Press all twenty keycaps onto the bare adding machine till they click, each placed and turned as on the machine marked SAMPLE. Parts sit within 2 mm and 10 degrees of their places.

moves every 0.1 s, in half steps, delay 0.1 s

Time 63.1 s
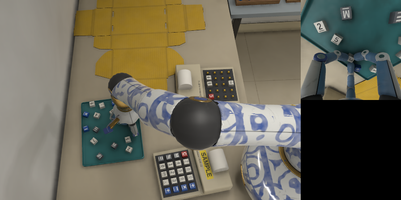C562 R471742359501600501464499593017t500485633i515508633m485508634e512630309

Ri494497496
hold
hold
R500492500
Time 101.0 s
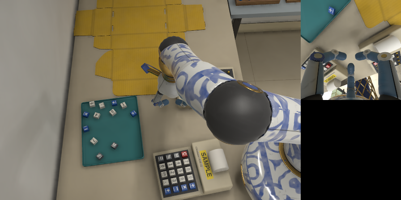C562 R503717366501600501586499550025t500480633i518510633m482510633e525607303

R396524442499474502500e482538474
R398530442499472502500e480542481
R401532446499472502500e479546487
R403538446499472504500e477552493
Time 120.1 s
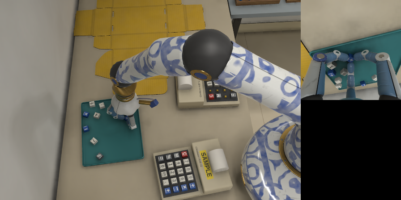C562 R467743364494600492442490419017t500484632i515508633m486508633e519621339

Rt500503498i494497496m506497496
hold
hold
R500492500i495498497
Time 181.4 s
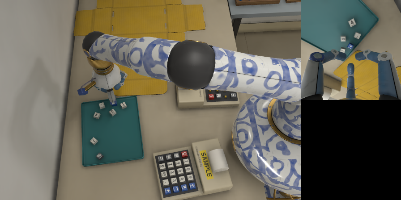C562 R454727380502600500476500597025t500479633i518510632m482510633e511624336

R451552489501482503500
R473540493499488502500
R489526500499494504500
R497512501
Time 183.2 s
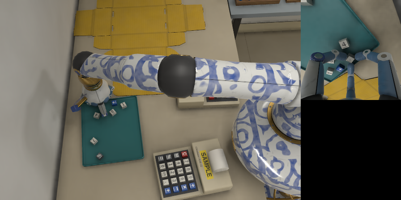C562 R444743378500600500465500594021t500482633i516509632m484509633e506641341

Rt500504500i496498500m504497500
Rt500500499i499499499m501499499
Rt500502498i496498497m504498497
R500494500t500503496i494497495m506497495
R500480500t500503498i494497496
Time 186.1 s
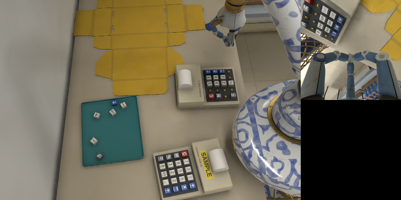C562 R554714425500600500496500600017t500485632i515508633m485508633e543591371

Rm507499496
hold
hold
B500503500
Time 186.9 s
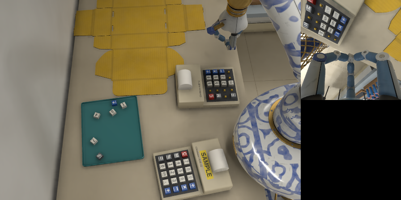C562 R555715420500600500497500600017t500485632i515508633m485508633e544592366

B497539500
B497536501
B497528501
B498517500
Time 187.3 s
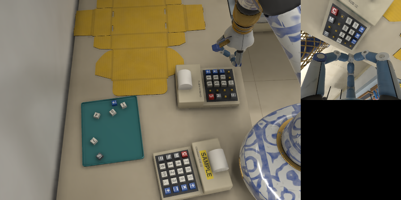C562 R557715404500600500497500600017t500485632i515508633m485508633e546592350

hold
Rt500502499i493497495m507498496
hold
hold
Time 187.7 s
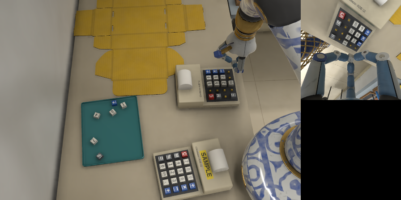C562 R558715400500600500497500600017t500485632i515508633m485508633e547592346

hold
hold
R502516501
R503534503
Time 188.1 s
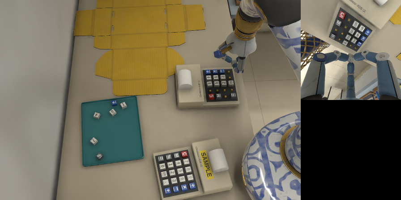C562 R558715400500600500497500600017t500485632i515508632m485508633e547592346

R503546503
R501550503
R502550501
R500548500
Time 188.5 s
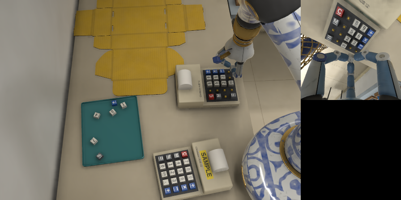C562 R558724400501600500496500600017t500485632i515508632m485508633e545597352

R500536500
R500524500
R500510500
hold
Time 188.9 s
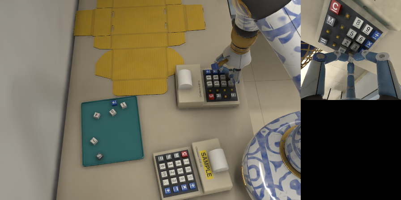C562 R558733400500600499497501600017t500485632i515508632m485508633e544601358

hold
hold
R500500500
R501502498501502498500
R499506497
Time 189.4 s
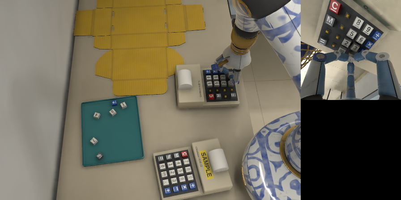C562 R559733400500600500497500600017t500485632i515508632m485508633e544601358

R499508497500502500500
R501510498
R500510500
R498506499
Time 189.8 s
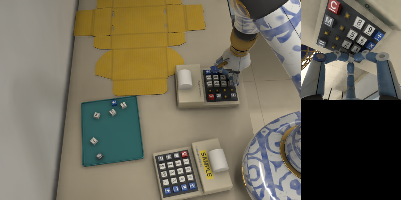C562 R559735400501600500498500600017t500485632i515508632m485508633e543602359

R500504500
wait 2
Rt500501500i494498497m506498497
Ri498499499m502499499
Rt500499500i501500500m499500500
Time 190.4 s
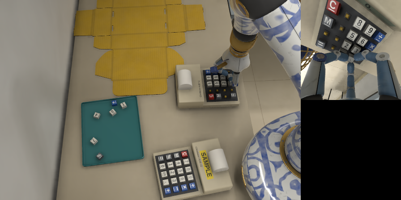C562 R558736400501600500498500600017t500485632i515508632m485508633e543603360

Rt500498500i501501500m499501500
R500500500t500497500i502501500m498501500
Rm498501500
Ri502501500
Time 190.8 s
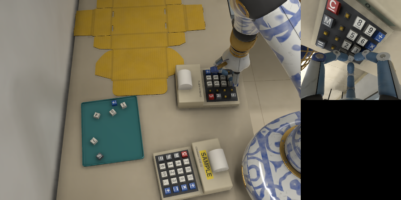C562 R558736400501600500498500600020t500483632i516509632m484509633e543603360

hold
Rt500498501
R500494500i499500500
R500488500i499500500
Rt500499500
hold
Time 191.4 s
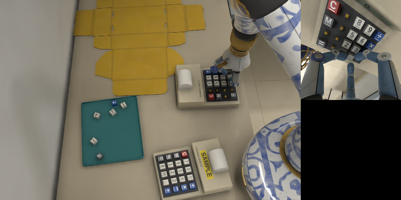C562 R558734400501600500498500600023t500481633i517509632m483509633e544602359

hold
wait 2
R499498497
hold
hold
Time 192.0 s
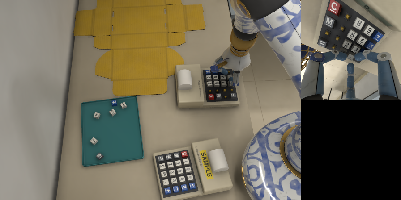C562 R558734399501600500498500600023t500480633i516509632m483509633e544602358

hold
Rt500505500i496498501m505498500
hold
R500502500t500505500i496498500m505498500
R500504500t500504500i495497500m505497500
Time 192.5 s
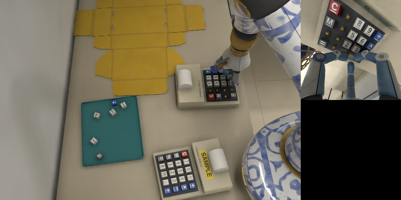C562 R558734399501600500498500600015t500485633i514508633m487508633e544602358

R500506500t500504500i495497500m505497500
R500508500t500504500
R500510500t500502499i497498498m503498498
Rt500499500i499500500m501499500
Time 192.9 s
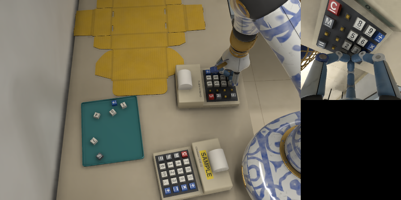C562 R558735399501600500498500600004t500489633i509505633m492505633e543603359

R500500500t500501500
Ri499500500m501500500
Rt500503498i496498497m504498497
Rt500503498i495497497
hold
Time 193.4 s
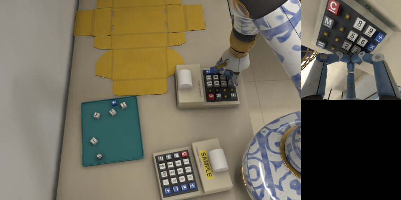C562 R558736399501600500498500600001t500491631i507504632m493504632e543603359

hold
R500486500t500497501i503502501m497502501
R498472499t500492501i508505501m492505501
R485454494500502500500t500488502i511506501m490507501
R468440489500504500500t500491501
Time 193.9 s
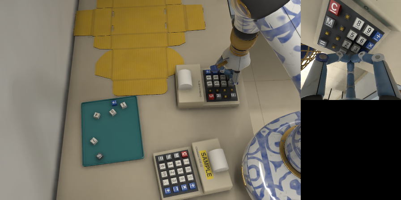C562 R558733400501600500498500600006t500488632i509505632m490505632e544601357

R437438479500506500500
R412442473498508499500
R394454469498510499500i501501500m499500500
R389468466500510500500
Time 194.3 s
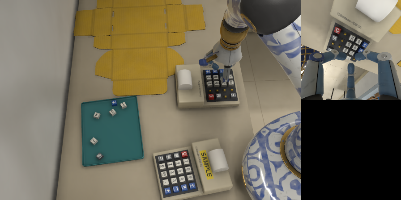C562 R546720396501600500502500600025t500479633i517510633m483510633e541595343

R387480466500508500500e462514438
R385486465497508501500e461524446
R383492464497510501500
R385498465499510502500
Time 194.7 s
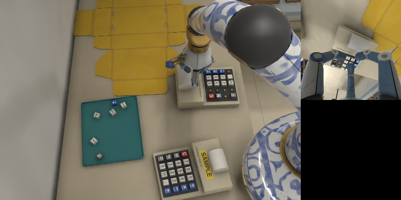C562 R521714389501600500509500600025t500479633i518510633m482510633e533597328

R385504465499508502500
R386508468499508502500
R386514468501508503500
R386518468501510503500e459556477
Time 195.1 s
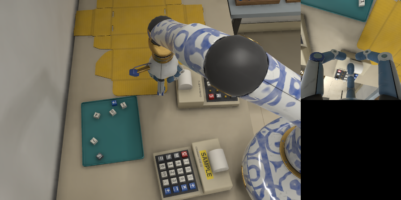C562 R496715381502600499516500599025t500479633i518510633m482510633e525606321

R389526466499510502500
R389534466499508502500
R397544472499508502500
R407552474501508503500
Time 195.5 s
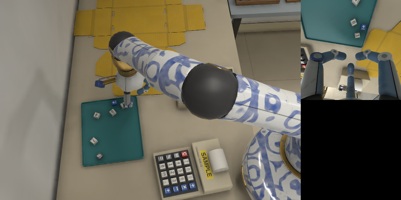C562 R472720374502600500523500597025t500479633i518510633m482510633e517619318

R430556481500508504500
R455552489499508504500
R479540498
R493526502
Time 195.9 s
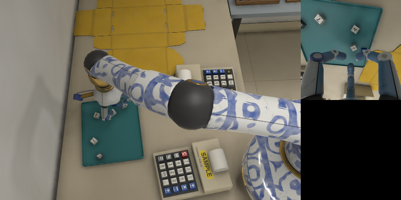C562 R456732369502600500529500596025t500479633i518510633m482510633e511635320

R497512501
hold
hold
hold
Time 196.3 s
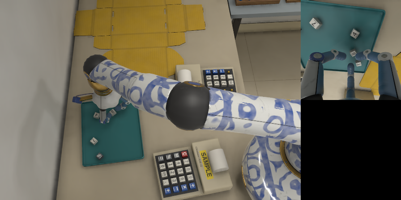C562 R455735369501600499530500595025t500479633i518510633m482510633e510637321

hold
hold
hold
R501498503
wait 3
R499516504502502501500
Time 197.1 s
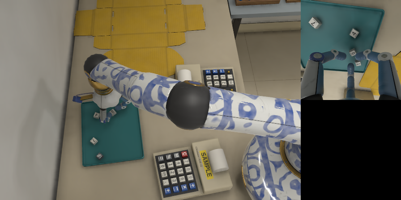C562 R455735369501600499530500595025t500479633i518510633m482510633e510637321

R499532508
R499532508
R499520504
R500514500
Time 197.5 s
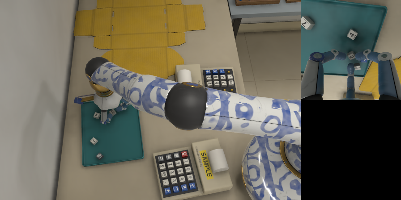C562 R455740371501600500531500595025t500479633i518510633m482510633e510640323

R500512500
R500506500
hold
hold
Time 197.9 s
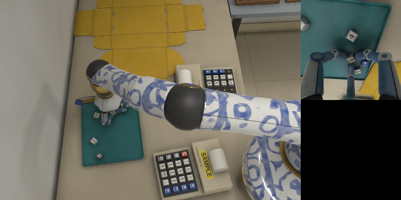C562 R455743371500600500531500595025t500479633i518510633m482510633e510642323

Rt500506500i496497500m504498500
hold
Ri496497500m504498500
Rt500500499i495498500m500499500
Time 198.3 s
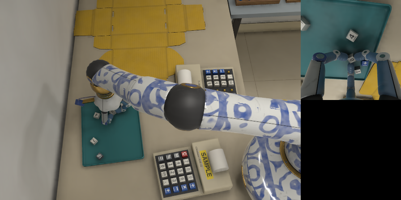C562 R455743371500600500531500595018t500484633i515508633m485509633e510642323

Rt500500499i499500499m501499499
Rt500503498i497499497m504497497
R500494500t500504498i496498497m506497497
R500482500t500503498i497498498m505498497e501494492
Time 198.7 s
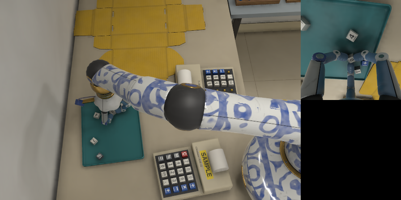C562 R455743371500600500531500595017t500484633i514508632m485509633e510642323

R506462500500498500500
R517442500500494500500m504497497
R539430505500488500500m505497497
R568424512500480500500t500503498i496498498m505496497
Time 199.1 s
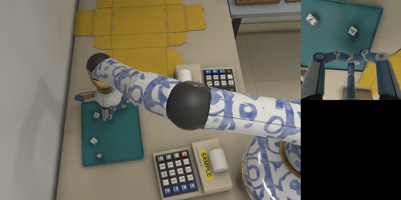C562 R457733371500600500527500596017t500484633i514507632m485509633e511636321

R593430515501476498500t500504498m506496496
R607444517501476498500i495498497
R614456517499476497500e543422495
R617466519499474497500
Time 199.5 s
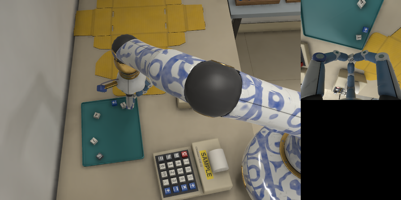C562 R478719374499600500510500599017t500484633i514507632m485509633e519616318

R619474519500474496500
R621482520500476496500
R623488521501476498500
R623494521501474498500
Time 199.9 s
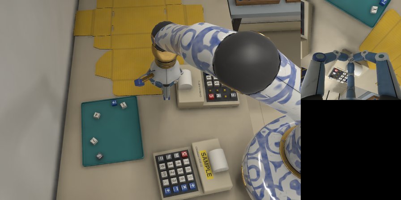C562 R503714378499600500492500600017t500484633i514507632m485509633e529601320

R623500521500474496500
R623506521500476496500e541470538
R623514521501476498500e538476545
R621524520501474498500
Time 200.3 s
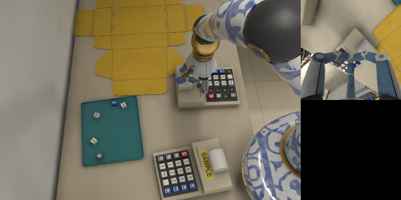C562 R530715382500600500473500596017t500484633i514507632m485509633e540591328

R613536519501474498500
R603548517501476498500
R583554514501478498500
R555556509501480498500
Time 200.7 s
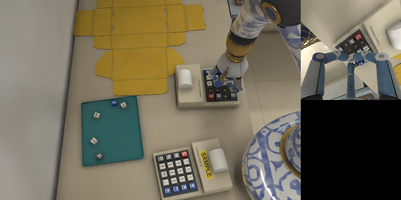C562 R553723386500600500455500589017t500484633i514507632m485509633e549589343

R530548506501486498500
R513534501501492498500
R504518500500496500500
hold
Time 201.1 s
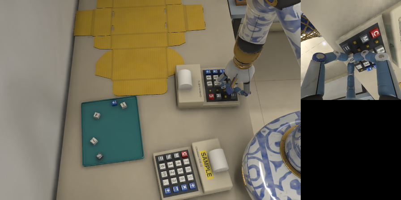C562 R559733387501600500447500585017t500484633i514507632m485509633e552594356

hold
hold
hold
R500508500500502500500i496497497m506495495
R500514500500504500500
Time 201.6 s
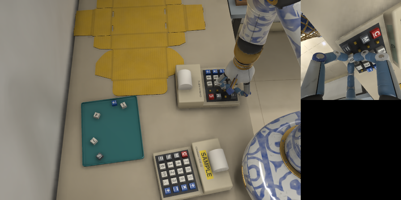C562 R559733387500600500447500585017t500484633i514507632m485509633e552594358

R499512502
R500506500
R500502500
hold
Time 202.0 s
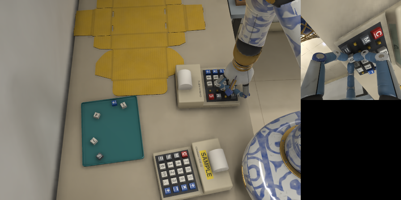C562 R559736387500600500448500586017t500484633i514507632m485508633e553596360

hold
Rt500502499i498499499m503497498
Rt500501500i499500500m501500500
Rt500499500i501501500m499501500
Rt500498500i502501500m498501500
Rt500497500i502501500m498501500
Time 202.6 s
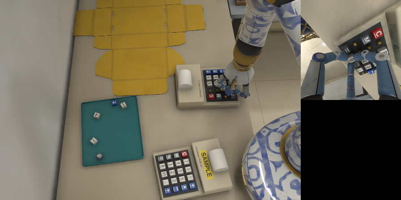C562 R559736387500600500448500586018t500483633i515508632m485509633e553596360

Rm498501500
Rt500498500
Rm498501500
R500498500
R500492500t500499501
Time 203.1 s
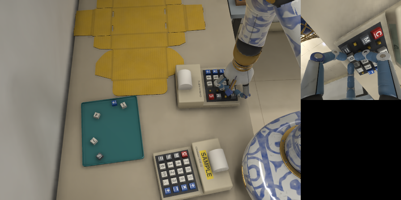C562 R559736387500600500448500586022t500481632i516508632m483510632e553596360

R500490500i501501500m501500500
hold
R500498500
Rt500501499
hold
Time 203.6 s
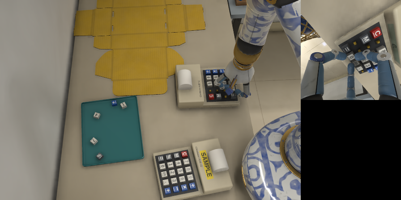C562 R559734387500600500448500586024t500480633i517509633m483510632e552595359

R498500499t500506499i495498500m504497500
Rt500505500
R498500499t500504500m504497500
R498502499t500504500i496497500m504498500
R498504499t500504500i496497500m504498500
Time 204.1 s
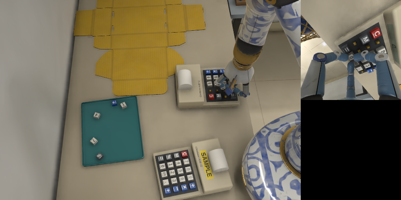C562 R559734387500600500448500586014t500485632i513508633m487508632e552595358

R500508500t500504500i496498500m504498500
R500510500t500501500i498499499m502499499
Rt500501500i499499500m501499500
R500504500t500501499i498499499m502499499
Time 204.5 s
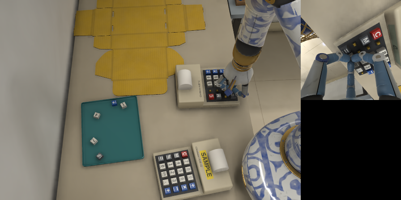C562 R558736387500600500448500586005t500490632i509505632m491506632e552596360

R500500500t500503498i495497497m504497497
Rm505497497
Rt500503499
hold
Ri496498498
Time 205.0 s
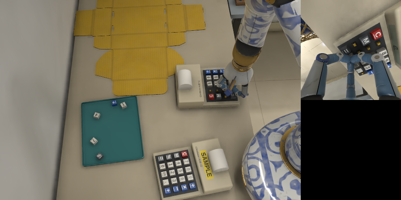C562 R558736387500600500448500586000t500492631i506504631m493504631e552596360

hold
R500492500t500493501i507504501m493504502
R500480500t500488501i512506501m489506502
R491464496500496500500m490506502
R474450490500492500500i507504501
